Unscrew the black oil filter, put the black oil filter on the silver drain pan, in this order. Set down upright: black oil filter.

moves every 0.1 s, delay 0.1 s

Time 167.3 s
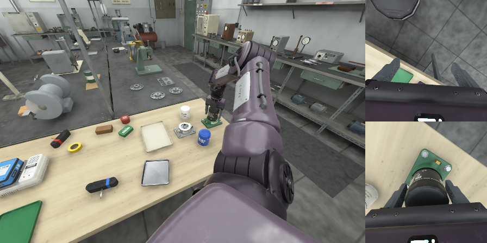C541 R550634418500600500581500441081e549529345 L384581202500600500441500419110e428506141 E446541

R501499498500558500500
R501498498500557500500
R500499498500557500500
R500499499500558500500
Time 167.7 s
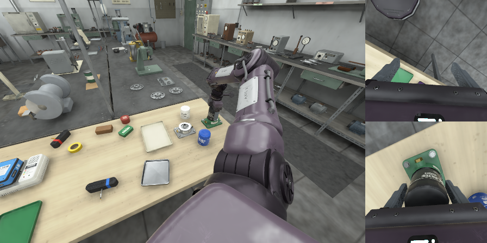C541 R550634418500600500504500400081e554534345 L384581202500600500441500419110e428506141 E446541

R501499499499558500500
R501499498499557500500
R500498498500558500500
R500498498500558500500
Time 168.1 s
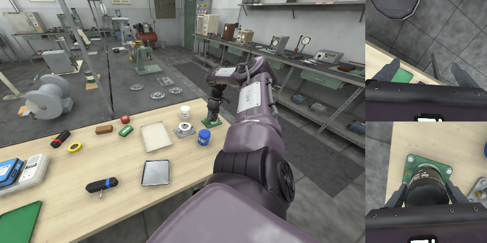C541 R550634418500600500424500434081e555539346 L384581202500600500441500419110e428506141 E446541

R500499498500558500500
R500499498500558500500
R500498498500556500500
R500499498500546500500
